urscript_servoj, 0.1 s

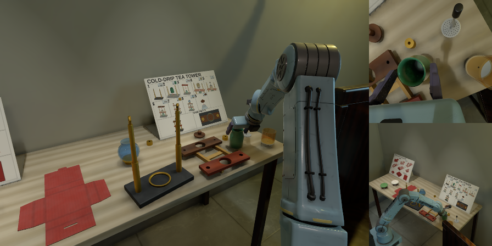R joints 45 31 6 96 17 28 133, 554 -371 74, 52 -16 -84, -34 -94 -3, 72. Torso joints 308. Camera -17 282 477, 78 -48 -40, -52 -85 -1
servoj([0.7799, 0.5354, 0.0975, 1.6829, 0.2939, 0.4941, 2.3182])
rq_move(2)
set_torso([0.308])

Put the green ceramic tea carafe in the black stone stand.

servoj([0.6551, 0.5274, -0.0437, 1.6569, 0.2083, 0.5594, 2.4433])
